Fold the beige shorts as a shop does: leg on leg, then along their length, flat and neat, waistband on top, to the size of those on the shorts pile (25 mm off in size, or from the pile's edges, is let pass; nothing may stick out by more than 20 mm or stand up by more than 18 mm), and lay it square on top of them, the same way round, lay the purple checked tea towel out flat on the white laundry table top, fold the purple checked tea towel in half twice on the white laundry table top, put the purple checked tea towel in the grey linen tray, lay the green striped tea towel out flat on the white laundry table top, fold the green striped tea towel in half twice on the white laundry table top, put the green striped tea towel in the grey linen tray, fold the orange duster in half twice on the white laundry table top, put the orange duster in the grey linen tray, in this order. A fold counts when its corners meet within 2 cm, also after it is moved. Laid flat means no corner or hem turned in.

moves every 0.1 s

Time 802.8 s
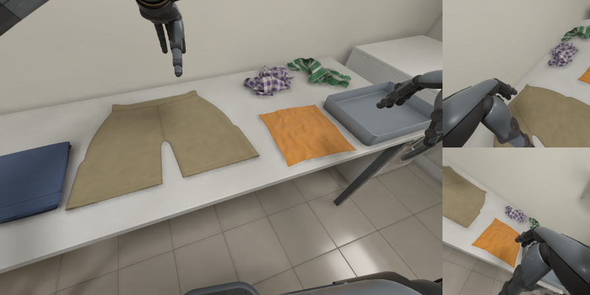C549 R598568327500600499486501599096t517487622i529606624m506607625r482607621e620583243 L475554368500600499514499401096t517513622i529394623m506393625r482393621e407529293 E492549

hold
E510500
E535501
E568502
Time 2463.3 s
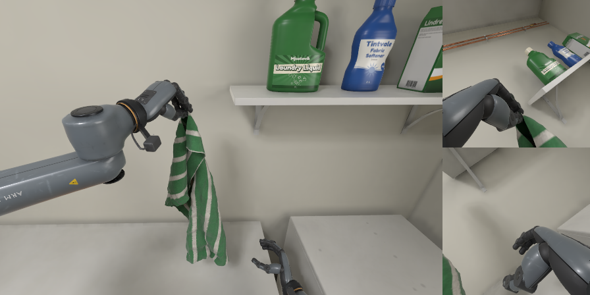C526 R535668371419515556553479582056t517510623i527583625m506583625r484584621e566631244 L478532371541553574474585453000t515460623i524451625m506452624r487453621e381550274 E507526

R498507510497498504500
R500504505498499502500
hold
R500500499
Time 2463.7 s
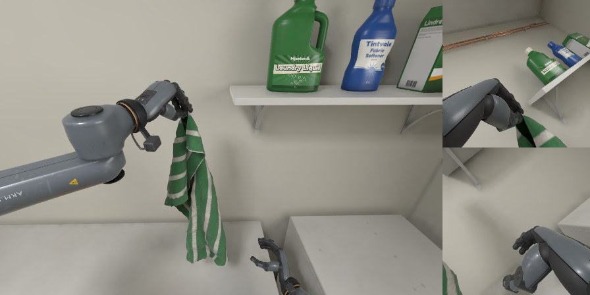C526 R534669373417514555552483583056t517510623i527583625m506583625r484584621e566630249 L478532371541553574474585454000t515460623i524451625m506452624r487453621e381550274 E507526

hold
hold
hold
hold
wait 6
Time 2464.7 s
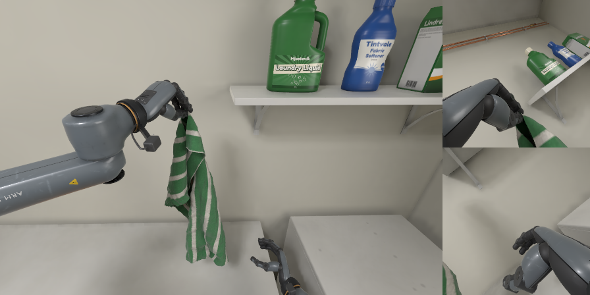C526 R534669373418514555552483583056t517510623i527583625m506583625r484584621e566630248 L478532371541553574474585454000t515460623i524451625m506452624r487453621e381550274 E507526

R500499499500501500500 L500498500500498500500
R500499498500502501500 L501497499499495500500
R499499496500502501500 L501496498498492500500
R499499495499503501500 L501495497498490500500
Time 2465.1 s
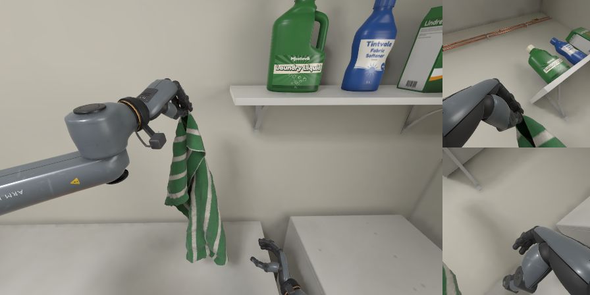C526 R534669372419514557554483582056t517510623i527583625m506583625r484584621e565631246 L478531371536554576477584450000t516460623i524450625m506452624r487453621e382549276 E507526

R500500495499504501500 L502495497498489500500
R500499494499503501500 L502495498497488500500
R500499494499503501500 L503495498497488500500
R500500494499503501500 L503495497498489501500
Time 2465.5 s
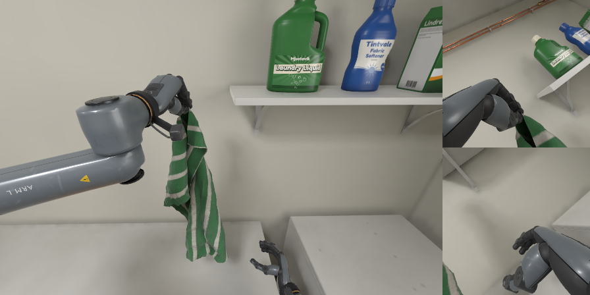C526 R534669370422513561559486579056t517510623i527583625m506583625r484584621e562632242 L479529371522558579487582444000t516460623i524450625m506452624r487453621e385549283 E507526

R500500494499503501500 L502495497498489501500
R500499493499504501500 L502495497497489500500
R499499492499504501500 L503494497498489500500
R499498493499503501500 L502495497498489501500
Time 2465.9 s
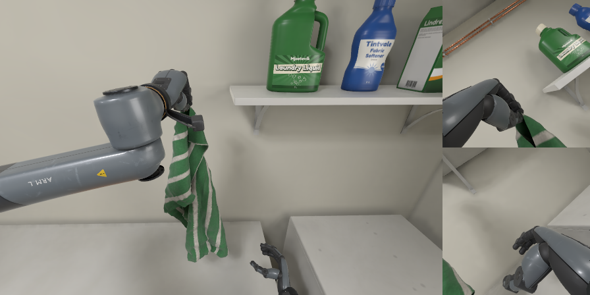C526 R534668367425513565563488576056t517510623i527583625m506583625r484584621e558633237 L479527369509561579496580440000t516460623i524450625m506453624r487453621e391549291 E507526

R500499493499503501500 L502495498497489501500
R500499492499503501500 L503495498497488500500e518492518
R500499492499503501500 L503495497498488500500
R500499492499503501500t500499500m500501500 L503495497498489501500
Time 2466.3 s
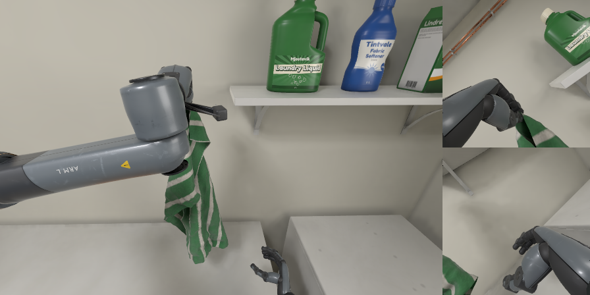C526 R535668364428514568567490574056t517510623i527583625m506583625r484584621e553634232 L480526368495564577506577437000t516460623i524450625m506453624r487453621e399546298 E507526

R499498492499504501500 L503495497498489500500
R499499491499504501500i500501500r500501500 L503495497498489499500t504472487
R497499490499504501500 L502495497497489499500
R497498490499504501500t500499500m500501500 L503495497497489499500
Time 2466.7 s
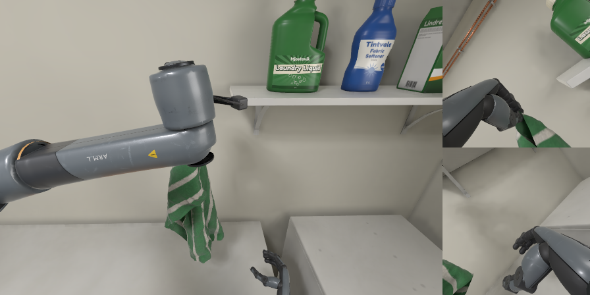C526 R534668360432514572571492570058t517510624i527584625m506584625r484584621e547633227 L481524367483567573517575436000t517459623i524450625m506453624r487453621e408543305 E507526

R497499489499504502500e487498487 L503495497498489499500
R497499490499504502500e490498488 L503495497498490499500
R497498494e497499492 L502496498499493500500
R499499498e506501496 L501499499
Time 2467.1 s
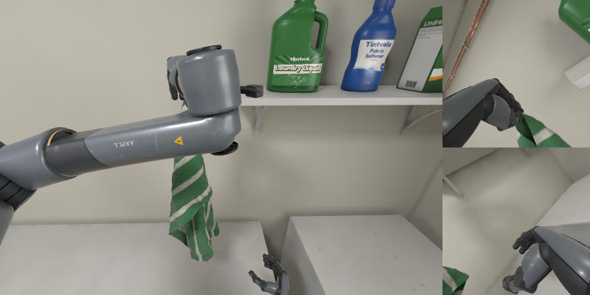C526 R533667356435513575575495566059t517509624i527584625m506585625r484584621e543633222 L481522366474569568527573437000t517459623i524449625m506453624r487453621e416541309 E507526

Re510502497 L500500500500500500500
Re511502498
Re511501498
Re511501499
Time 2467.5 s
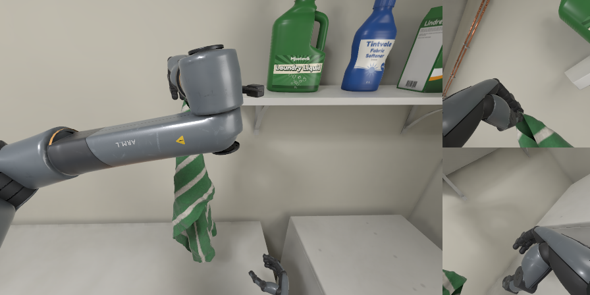C526 R533667356435513575575495566059t517509624i527584625m506585625r484584621e548633221 L481522366474569568527573437000t517459623i524449625m506453624r487453621e416541309 E507526

Re512501499
Re512501499
Re513500500
Re514500501
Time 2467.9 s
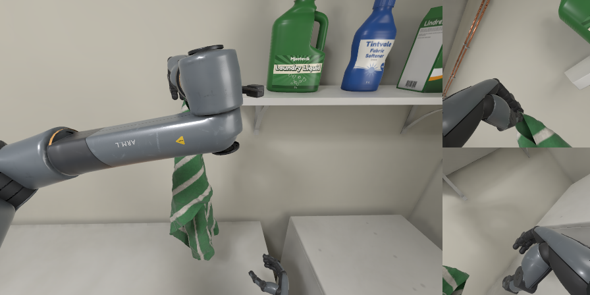C526 R533667356435513575575495566059t517509624i527584625m506585625r484584621e553634221 L481522366474569568527573437000t517459623i524449625m506453624r487453621e416541309 E507526

Re517500501
R500500500e522500503
Re529499505
R500500500500500500500e535497509
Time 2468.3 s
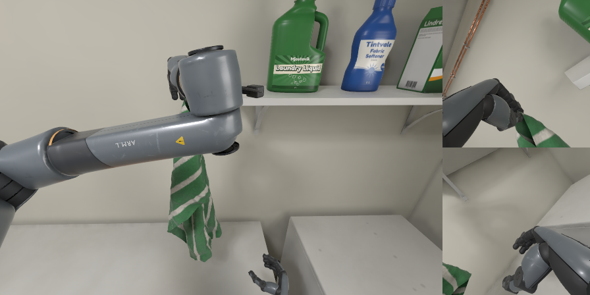C526 R533667356435513575575495566059t517509624i527584625m506585625r484584621e563633222 L481522366474569568527573437000t517459623i524449625m506453624r487453621e416541309 E507526

R499500498500501500500i500501500e529496507 L502498499499498500500e501488498
R497500493499502501500e511498497 L504496498499494499500e504464491
R495498488499503501500t500499500r500501500e496500489 L504495496498490499500e506445482
R494497486499504501500e491501486 L502494495498489499500e511442478
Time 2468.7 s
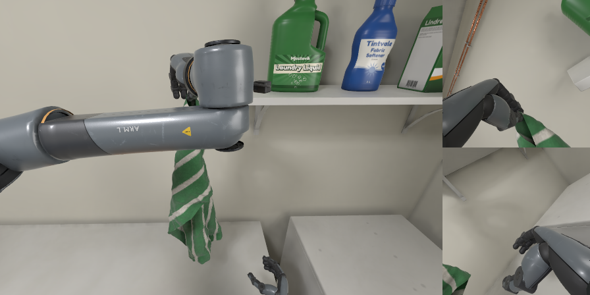C526 R532667354437513577577496564059t517509624i527585625m506585625r484584621e568632221 L482521365470570565531572437000t517459623i524449625m506453624r487453621e418527304 E507526

R494498487499504501500i500501500m500501500e492500488 L502493495498489498500e515450478
R494498488499504501500e496500490 L503494496497489498500e519458480
R494498489499504502500t500499500r500501500e499499492 L504496498497489499500e522464481
R494499490499504502500e500499493 L504496498498489499500e524470483
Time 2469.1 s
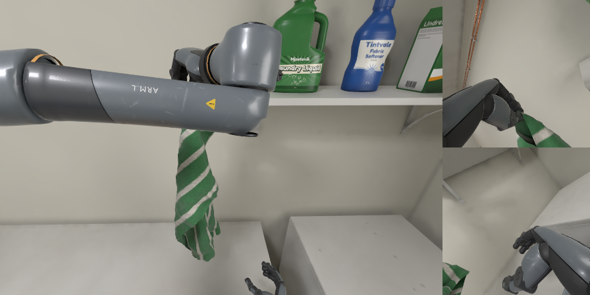C526 R529666348442514581581498558061t517508624i527585625m506585625r484585621e567632217 L483519364459573555545568442000t517459623i524449625m506454623r487453621e426508296 E507526

R494499490499504501500e500499494 L504496497498490499500e524474484
R493499489500504501500e500499495 L504496497498490499500e525478485
R493498490500504500500e498500495 L503497497498489498500e526482487
R492499491500504500500 L503498497498489498500e526485487
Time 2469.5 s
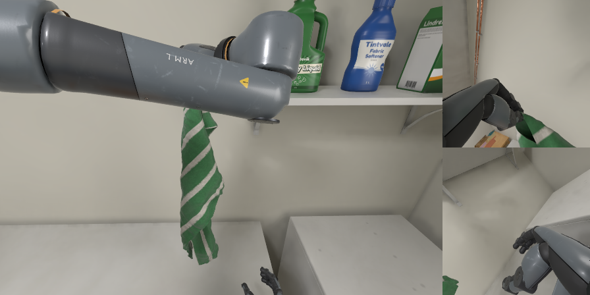C526 R527665344448514584585500553061t517508624i527585625m506586625r484586621e566632215 L484518363453575545555566449000t518459623i524449625m506454623r487453621e437498289 E507526

R491500491500504500500 L503498498498489498500m500506497e526487488
R491500491500503500500e496499496 L503498499499489498500e526489489
R491499491500503500500e500499499 L503498498499489498500e526491489
R490499491500503500500e500500500 L503498498499489497500e527493489
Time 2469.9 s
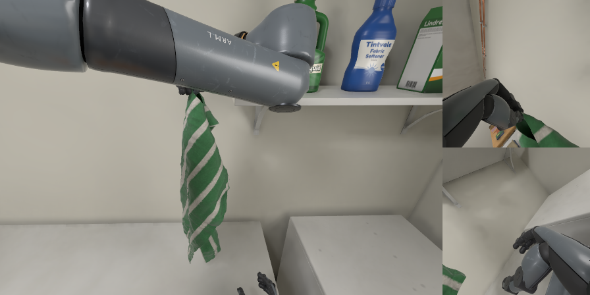C526 R523665340452514587588500548061t517508624i527585625m506586625r484586621e564632213 L485518361448578535566563458000t518459623i524449625m506455623r487453621e449493284 E507526

R490499491500504500500e498501500 L503497498499489498500e527495490
R490499491500504500500e498501501 L503498498499490498500e527497491
R488499491500503500500e499501502 L502499498499489498500e528499491
R488499492500503500500e501501505 L502498498499489498500e529501492
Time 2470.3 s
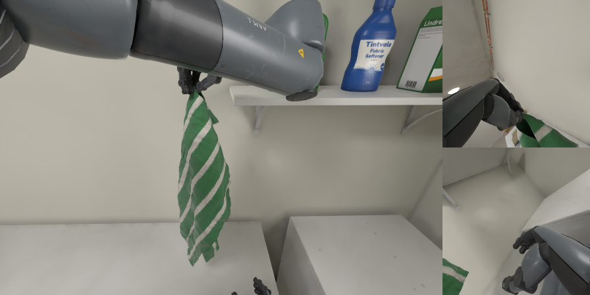C526 R518665336457514589590500543061t517508624i527586625m506586625r484586621e563632213 L486517360446580525574559469000t518459623i524449625m506455623r487453621e461491280 E507526

R488499492500504500500e502501508 L502498499498489498500e530504492
R487500492500504500500e502501510 L503499499498489498500e531506493
R488500493500503500500e501501509 L503500499499490498500e529508494
R489499494500503500500e499501507 L502499499499491498500e527509495
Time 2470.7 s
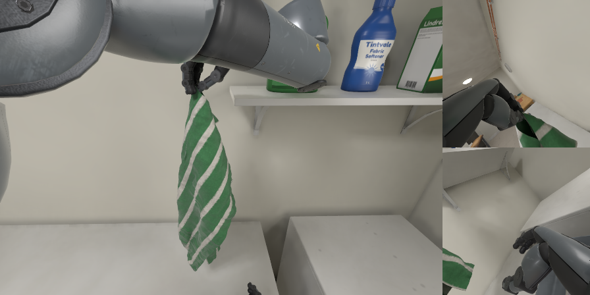C526 R513664333462514592592500538061t517508624i527586625m506586625r484586621e564633217 L486517359446583514580556480000t518458623i524449625m506455623r487453621e474494277 E507526

R491500495e497501505 L501499498499493499500e521509496
R493500496500502500500e496501502
R495500497e496501500 L500499499500499500500
hold
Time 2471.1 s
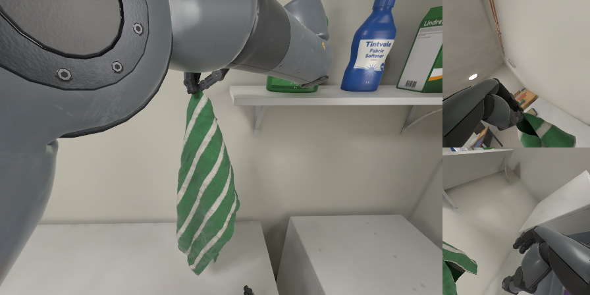C526 R510664331465514593594500535061t517508624i527586625m506586625r484586621e562633218 L487516359446583510582555485000t518458623i524448625m506455623r487453621e480496276 E507526

hold
L500500500
hold
hold
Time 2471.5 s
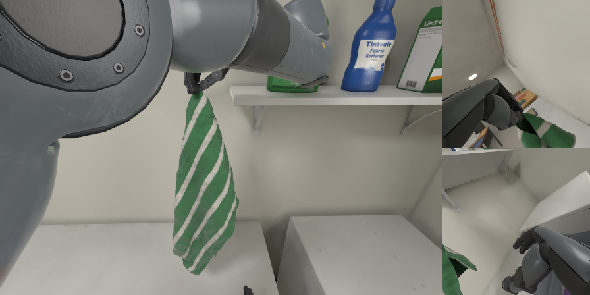C526 R510664331465514593594500535061t517508624i527586625m506586625r484586621e562633218 L487516359446583510582555485000t518458623i524448625m506455623r487453621e480496276 E507526

hold
hold
E500511
E500535
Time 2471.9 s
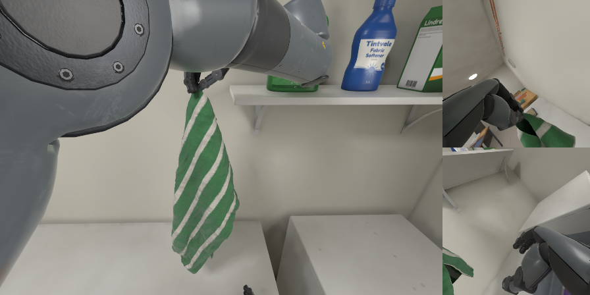C526 R510664331465514593594500535061t517508624i527586625m506586625r484586621e562633218 L487516359446583510582555485000t518458623i524448625m506455623r487453621e480496277 E507526

E500558
E500567
E500552
hold
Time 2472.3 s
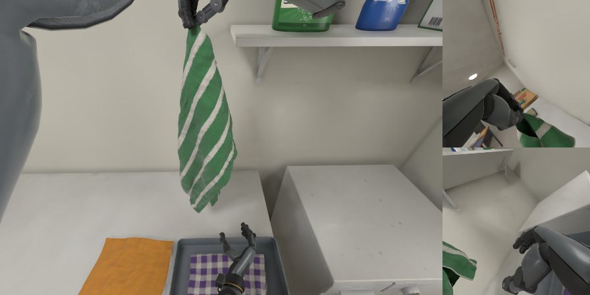C541 R510659333465514593594500535061t517508624i527586625m506586625r484586621e562628219 L487511361446583510582555485000t518458623i524448625m506455623r487453621e480491278 E507541

hold
hold
hold
hold
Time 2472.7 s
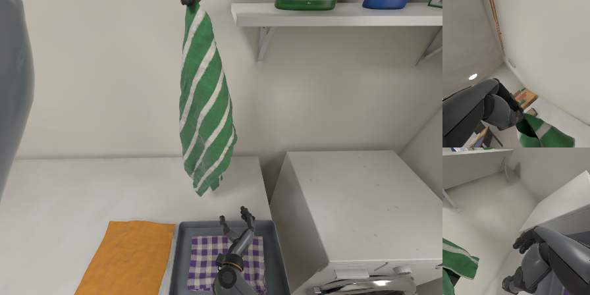C543 R510658333465514593594500535061t517508624i527586625m506586625r484586621e562627220 L487510361446583510582555485000t518458623i524448625m506455623r487453621e480490279 E507543

hold
hold
hold
hold
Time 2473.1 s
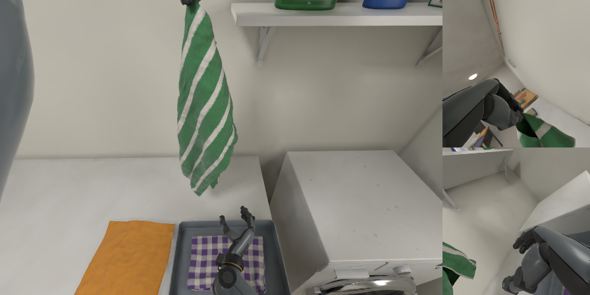C543 R510658333465514593594500535061t517508624i527586625m506586625r484586621e562627220 L487510361446583510582555485000t518458623i524448625m506455623r487453621e480490279 E507543

hold
hold
hold
hold
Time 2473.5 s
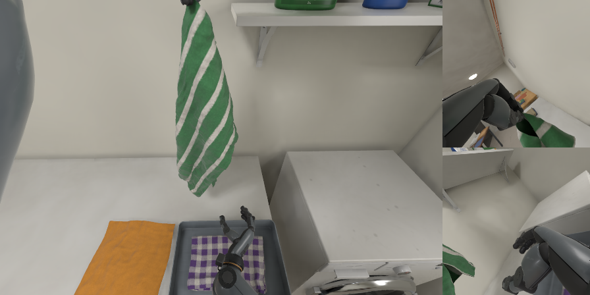C543 R510658333465514593594500535061t517508624i527586625m506586625r484586621e562627220 L487510361446583510582555485000t518458623i524448625m506455623r487453621e480490279 E507543

hold
hold
hold
hold
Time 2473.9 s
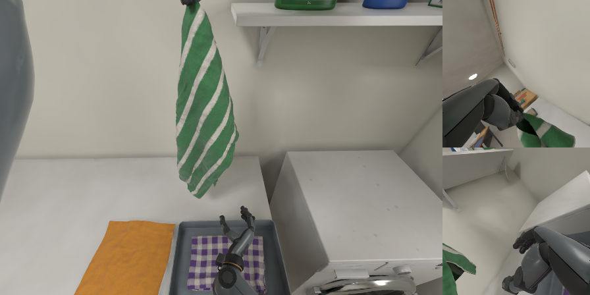C543 R510658333465514593594500535061t517508624i527586625m506586625r484586621e562627220 L487510361446583510582555485000t518458623i524448625m506455623r487453621e480490279 E507543

hold
hold
hold
hold
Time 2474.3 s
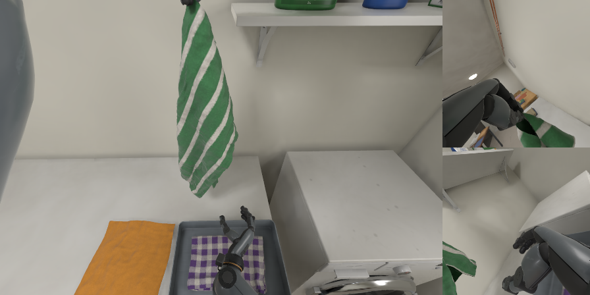C543 R510658333465514593594500535061t517508624i527586625m506586625r484586621e562627220 L487510361446583510582555485000t518458623i524448625m506455623r487453621e480490279 E507543

hold
hold
hold
hold
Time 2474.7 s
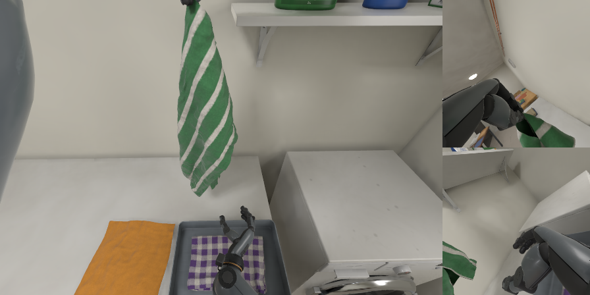C543 R510658333465514593594500535061t517508624i527586625m506586625r484586621e562627220 L487510361446583510582555485000t518458623i524448625m506455623r487453621e480490279 E507543

hold
hold
hold
hold
R495503501502497501500
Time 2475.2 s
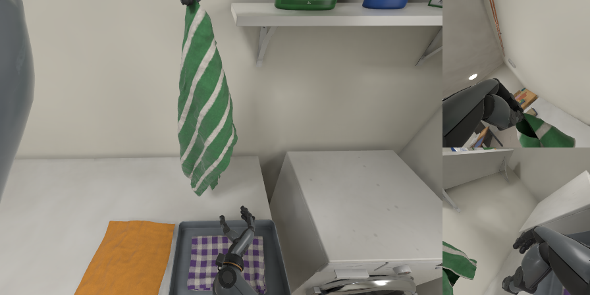C543 R510658333465514593594500535061t517508624i527586625m506586625r484586621e562627220 L487510361446583510582555485000t518458623i524448625m506455623r487453621e480490279 E507543

R490507503503494502500t500501500r500499500
R486510506503490502500i500499500m500499500
R483510508504487503500t500502500i500498500r500498500
R481509510505486503500t500504500i500499500
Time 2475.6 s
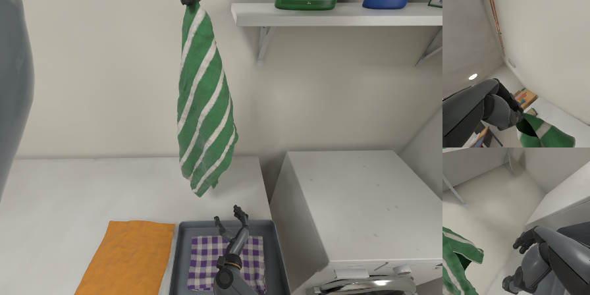C543 R504661335452507587588501548060t517508624i527585625m506585625r484585621e564627225 L487510361446583510582555485000t518458623i524448625m506455623r487453621e480490279 E507543

R481508511505487503500t500502500i500499500m500498500r500498500
R482505511505487503500t500503500i500499500m500499500
R482501512505487504500t500507500i500496500m500497500r500498500
R482499514505488504500t500501500i500500499m500499500
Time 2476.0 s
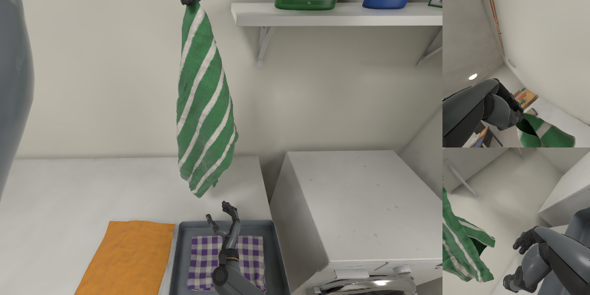C543 R495663340436498576576500564054t517512624i527583625m506584625r484583621e565627235 L487510361446583510582555485000t518458623i524448625m506455623r487453621e480490279 E507543

R482497515505489505500t500504500i500498500m500498500r500498500
R485495515504491505500t500498500
R487494513503492504500t500499500i500499500m500499500
R490494510503494502500t500498500i500499500m500499500
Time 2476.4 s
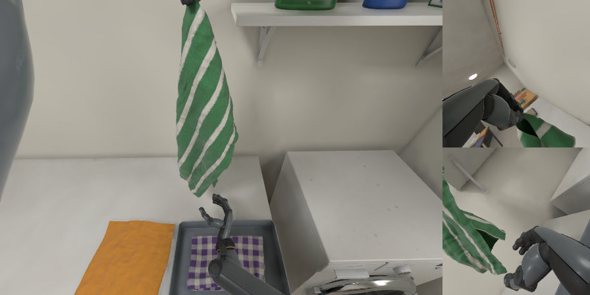C543 R487661346425488566566501575051t517514624i527581625m506582625r484582621e563625245 L487510361446583510582555485000t518458623i524448625m506455623r487453621e480490279 E507543

R493496507502496501500
R497497503501498501500
hold
R500500500
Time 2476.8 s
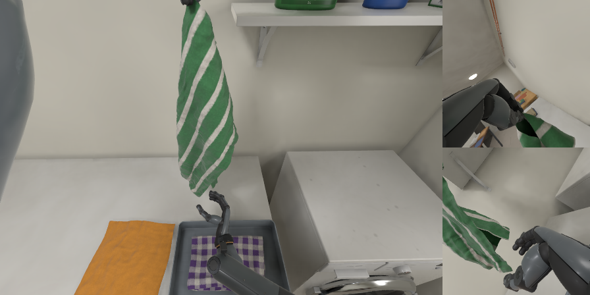C543 R486660348423486562563500578052t517513624i527581625m506581625r484581621e563625248 L487510361446583510582555485000t518458623i524448625m506455623r487453621e480490279 E507543

hold
hold
hold
hold
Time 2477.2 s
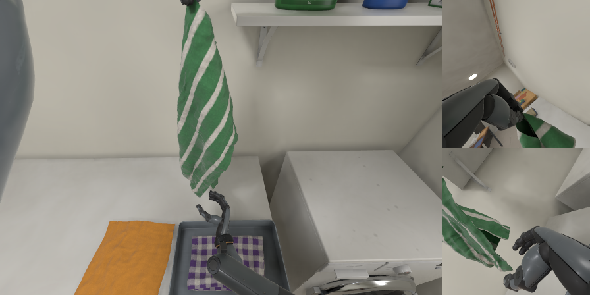C543 R486660348423486562563500578052t517513624i527581625m506581625r484581621e562625248 L487510361446583510582555485000t518458623i524448625m506455623r487453621e480490279 E507543

hold
hold
R498500502
R495499504t500501500i500499500r500499500
R492498506m500499500
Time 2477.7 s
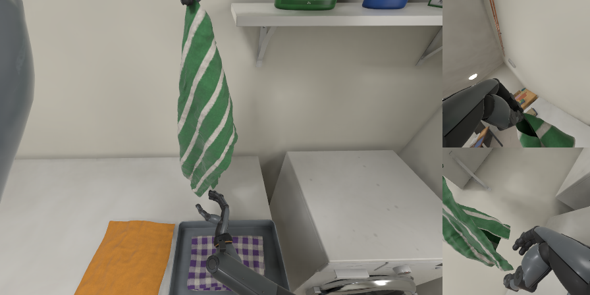C543 R484660349423485562563500578052t517513624i527581625m506581625r484581621e561625249 L487510361446583510582555485000t518458623i524448625m506455623r487453621e480490279 E507543

R491498507
R491496507
R492495507t500502500i500498500m500497500r500497500
R492493506t500504500m500499500e497498507
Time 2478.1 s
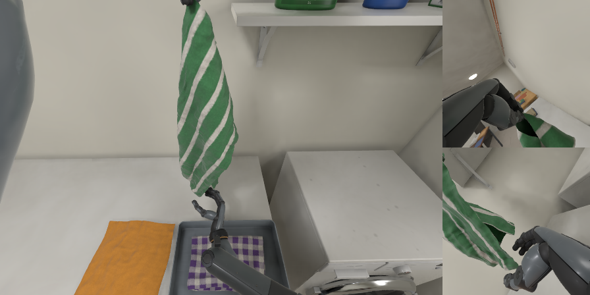C543 R481658352423486563563500577050t517514624i527580625m506580625r484580621e558624251 L487510361446583510582555485000t518458623i524448625m506455623r487453621e480490279 E507543

R492491504t500502500i500498500m500498500
R494492503t500503500i500498500r500497500
R496493502t501510499i500494499m500496499
R498496501t500501500i500499500m500499500
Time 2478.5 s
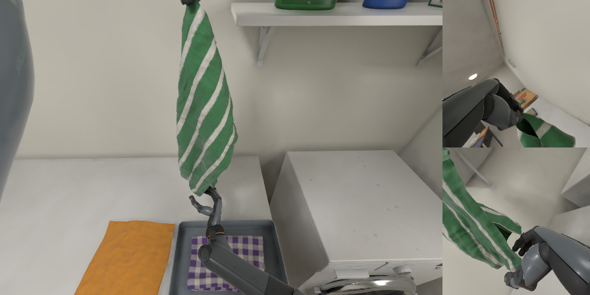C543 R478655354423486562563500578042t517518624i526577625m506578625r485577621e557624253 L487510361446583510582555485000t518458623i524448625m506455623r487453621e480490279 E507543

Rt500508499i500495500m500497500r500495500
Rt499497500i500500501r500499500
Rt500501500i500496500m500495500r500497500
Rt500502500m500498500r500496500
Rt500500501m500498500r500498500
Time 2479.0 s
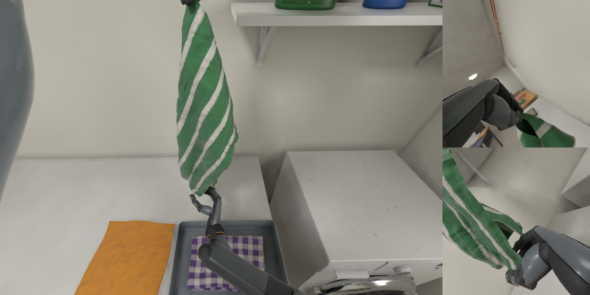C543 R478655354423486562563500578034t517522623i526572625m506573624r485572621e557624253 L487510361446583510582555485000t518458623i524448625m506455623r487453621e480490279 E507543

Rt500502500i500498500r500496500
Rt501508498i500494499m500497499r500495500
Rt500503500i500497500m500496500r500498500
Rt500506499i500497499m500498499r500497500
Rt499498501i500501500m500499500r500501500
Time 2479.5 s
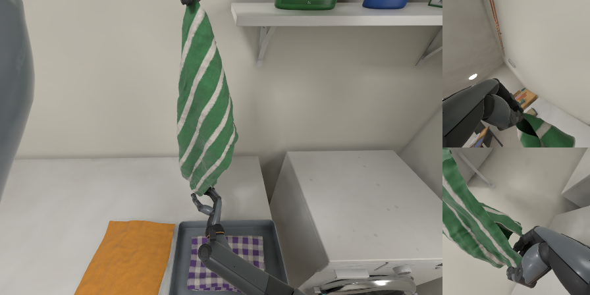C543 R478655354423486562563500578025t517527623i525568624m506570624r486567621e557624253 L487510361446583510582555485000t518458623i524448625m506455623r487453621e480490279 E507543

Rt500501500i500499500r500498500
Rt501506499i500496500m500498500r500497500
Rt500502501i500497501m500496501r500498500
Rt500500501
Rt500499500m500501500r500497500
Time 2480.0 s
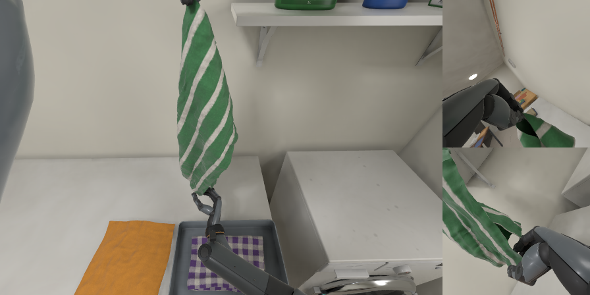C543 R478655354423486562563500578020t517529624i525565625m506566625r486565621e557624253 L487510361446583510582555485000t518458623i524448625m506455623r487453621e480490279 E507543

Rt500499500m500499500r500500499
Rt500501500i500499500m500498500r500497500
Rt500505499i500496499m500497500r500496500
Rt500501500i500497500r500498500
Rt500502500i500498500r500497500
